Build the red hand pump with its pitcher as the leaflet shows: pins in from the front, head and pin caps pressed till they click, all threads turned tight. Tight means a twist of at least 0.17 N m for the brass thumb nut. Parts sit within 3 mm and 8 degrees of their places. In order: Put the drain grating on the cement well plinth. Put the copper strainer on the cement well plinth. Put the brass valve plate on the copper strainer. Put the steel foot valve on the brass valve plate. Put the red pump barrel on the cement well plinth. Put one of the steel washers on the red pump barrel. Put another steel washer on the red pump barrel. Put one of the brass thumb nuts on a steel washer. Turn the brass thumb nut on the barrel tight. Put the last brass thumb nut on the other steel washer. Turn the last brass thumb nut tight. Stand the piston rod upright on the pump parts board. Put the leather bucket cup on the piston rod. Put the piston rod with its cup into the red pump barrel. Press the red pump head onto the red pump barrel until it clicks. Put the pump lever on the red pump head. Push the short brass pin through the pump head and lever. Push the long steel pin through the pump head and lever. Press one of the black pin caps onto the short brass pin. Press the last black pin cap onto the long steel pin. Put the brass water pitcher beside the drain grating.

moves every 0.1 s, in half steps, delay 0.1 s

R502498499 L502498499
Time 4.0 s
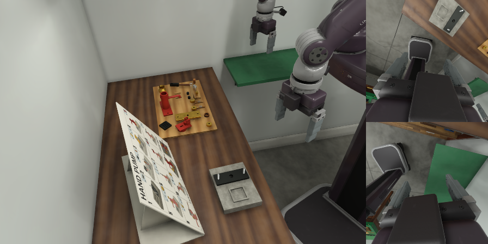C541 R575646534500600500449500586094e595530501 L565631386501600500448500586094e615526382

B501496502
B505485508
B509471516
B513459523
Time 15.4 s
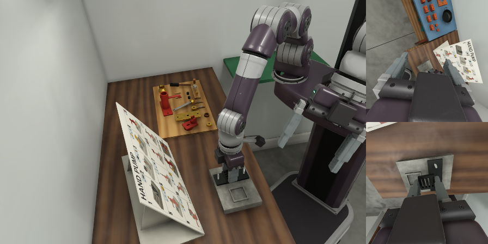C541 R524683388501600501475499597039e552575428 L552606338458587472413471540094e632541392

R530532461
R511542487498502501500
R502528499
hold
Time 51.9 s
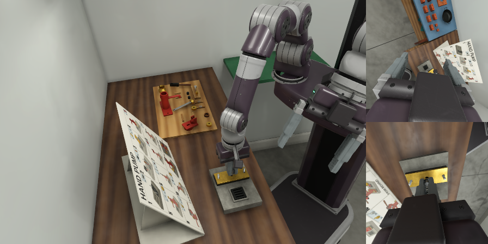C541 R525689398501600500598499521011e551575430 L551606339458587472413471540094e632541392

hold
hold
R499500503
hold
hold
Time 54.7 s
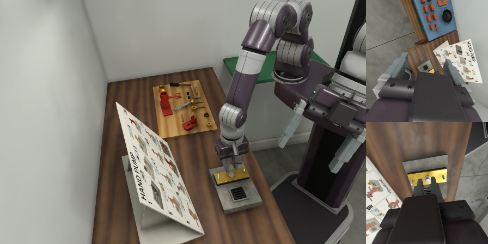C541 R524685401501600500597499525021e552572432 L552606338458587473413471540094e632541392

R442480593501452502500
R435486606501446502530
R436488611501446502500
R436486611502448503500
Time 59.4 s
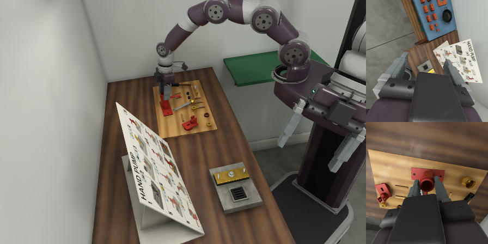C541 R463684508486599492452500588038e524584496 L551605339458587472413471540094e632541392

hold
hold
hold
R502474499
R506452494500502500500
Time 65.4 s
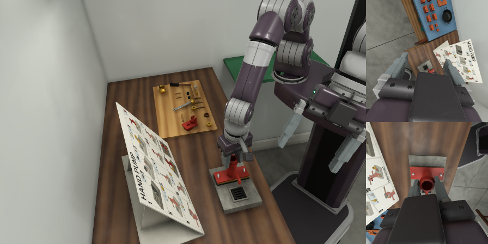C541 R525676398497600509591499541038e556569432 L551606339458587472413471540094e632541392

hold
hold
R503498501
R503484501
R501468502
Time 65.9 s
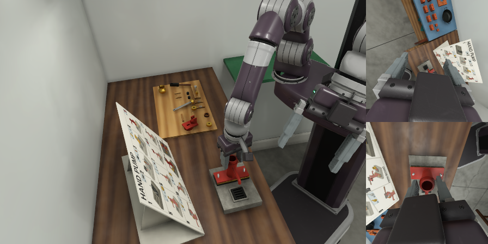C541 R525676398497600509591499541047e556569432 L551606339458587472413471540094e632541392

R502456503
R501454509500498500500
R492466533501488497500
R481486562500476496500
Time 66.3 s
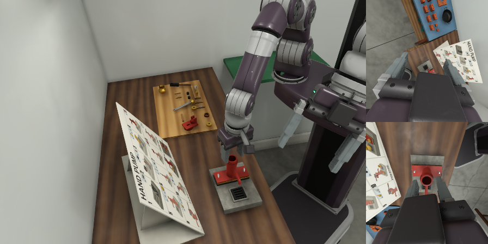C541 R525668399497600509591499542047e558564435 L552606339458587472413471540094e632541392

R477508593499464494500
R473522611498458492477
R473528619499458494500
R474526620500460496500
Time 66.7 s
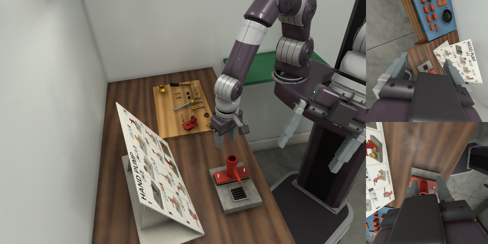C541 R521668413499600507580497559047e556561445 L551606338458587473413471540094e632541392

R474526620498462497500
R472524621498460497500
R474524620499460498500
R477526621499460498500
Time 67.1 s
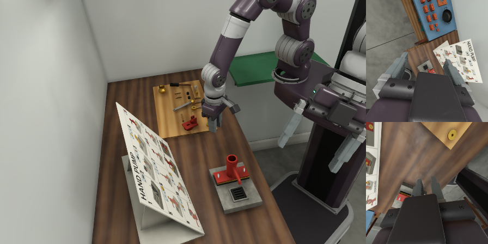C541 R514675442501600504556496583024e550560457 L551605339458587473413471540094e632541392

R481526623499460498500
R482526622500460500500
R484526621500460500500
R485524623500460500500
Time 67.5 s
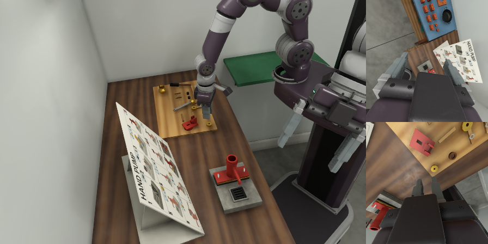C541 R509681468502600502529498596024e543563470 L551605339458587473413471540094e632541392

R483522624499458503500
R481522621499458503500
R487528603501462502500
R492534580502470503500
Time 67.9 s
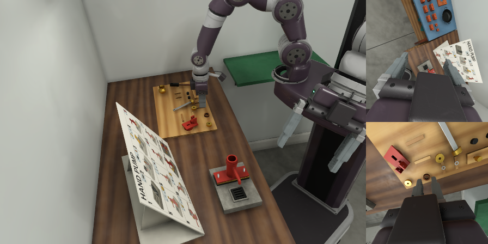C541 R505686493501600499499501600024e539568486 L551605339458587473413471540094e632541392

R497540546502484503500
R500540516
R501524502
hold
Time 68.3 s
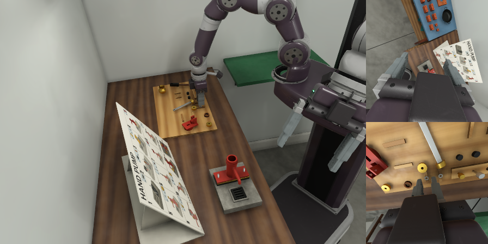C541 R504693504500600499485501599024e535575494 L551605339458587472413471540094e632541392

hold
hold
R503500501500500500500
hold
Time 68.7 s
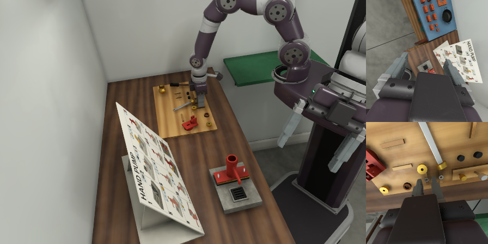C541 R504695504500600500485500599024e534575494 L551605339458587472413471540094e632541392

R502498499
hold
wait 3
R502504499
R501512497
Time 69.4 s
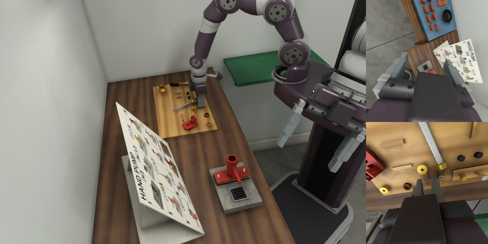C541 R504695504500600500485500599024e534576494 L551605339458587472413471540094e632541392

R502514499
R502512499
R503508501
hold
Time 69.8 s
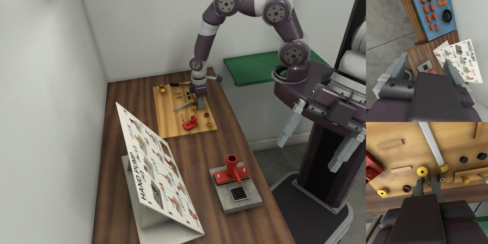C541 R504698504500600500485500599024e533578494 L551605339458587472413471540094e632541392

hold
hold
R502498499500500500476
hold
hold
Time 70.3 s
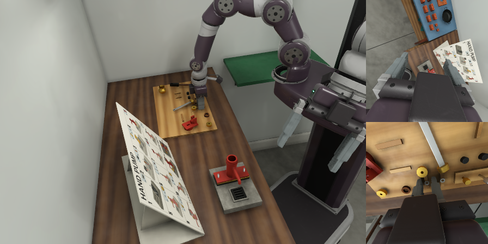C541 R504699504500600500485500599024e532578494 L551605339458587472413471540094e632541392

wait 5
R503496498
hold
hold
hold
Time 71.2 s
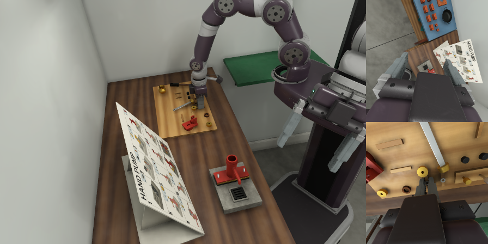C541 R504699504500600500485500599011e532578494 L551605339458587472413471540094e632541392

R504474500
R506454494
R512452469500504500500
R520464439501508497500
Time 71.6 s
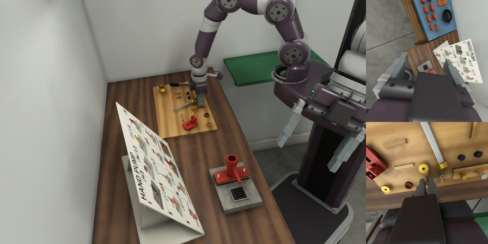C541 R504694503500600500485500599011e535574493 L551605339458587472413471540094e632541392

R527478409500512496500
R535486391500514496500
R537488382500514496500
R540488380498514497500
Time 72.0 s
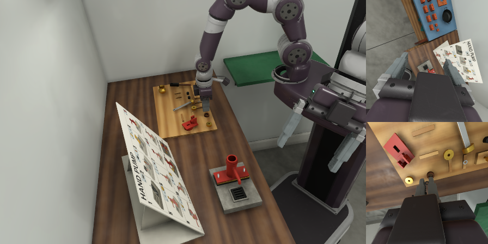C541 R509689486502600501494499600011e538568481 L551605339458587472413471540094e632541392

R540488380497514499500
R539486381497514499500
R540484383499516498500
R542486384499516498500
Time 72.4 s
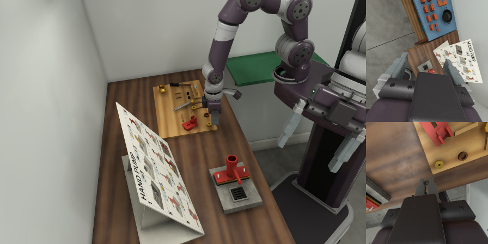C541 R518686458503600502506498600011e543565466 L551605339458587472413471540094e632541392

R545486384497514499500
R548488385497514499500
R550488384497514499500
R548486385497514499500
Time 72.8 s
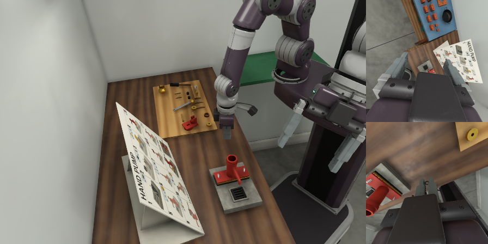C541 R527683434502600503517497599011e550563451 L551605339458587472413471540094e632541392

R542482384496514500500
R533482384497516502500
R524490397495514503500
R516504418495512503500
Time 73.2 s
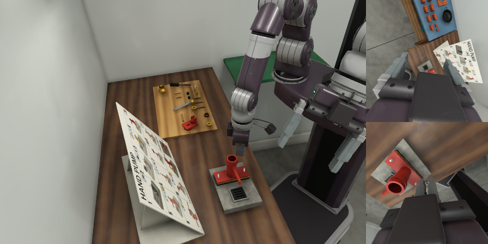C541 R535680409501600502527498596011e558564439 L552605339458587472413471540094e632541392

R510526454
R504540484
R502528499
R501510502
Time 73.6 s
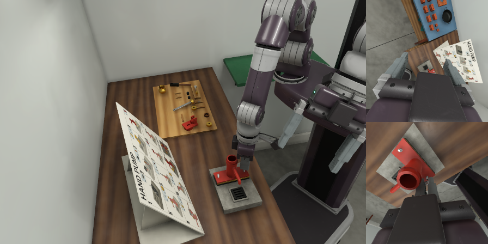C541 R536686401500600500531500595011e558569431 L552606338458587472413471540094e632541392

R501500502
hold
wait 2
R499498503
hold
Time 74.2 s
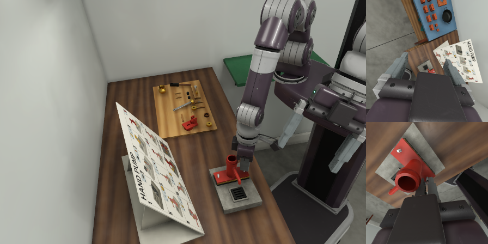C541 R536686401500600500531500595011e558570431 L552606338458587472413471540094e632541392

hold
R500500500
hold
hold
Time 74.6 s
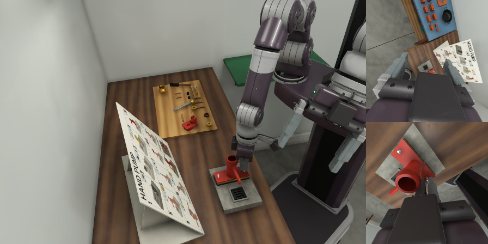C541 R536687401500600500531500595011e558570431 L552605339458587472413471540094e632541392

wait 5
R502502503
R502508503
R502512503
R501514502
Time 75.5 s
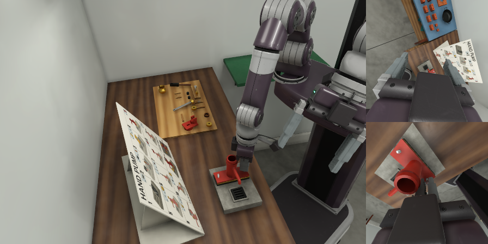C541 R536688401500600500531500595011e558570431 L552605339458587472413471540094e632541392

R501514502
R503514501
R503508501
hold
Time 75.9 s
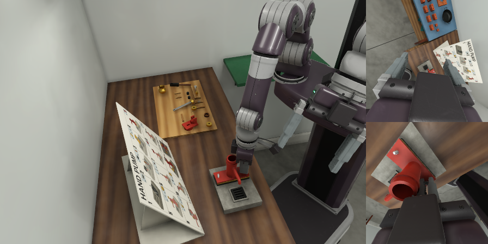C541 R536691401500600500531500595011e557573429 L551606338458587472413471540094e632541392

hold
R501498502
hold
R501498502500500500510
R501498502500500500509
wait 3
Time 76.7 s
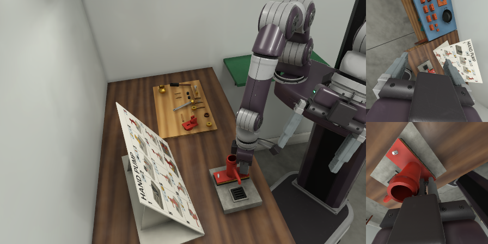C541 R536691401500600500531500595011e557573429 L552605339458587472413471540094e632541392

hold
R501486502
R501464502
R502454520500498500500
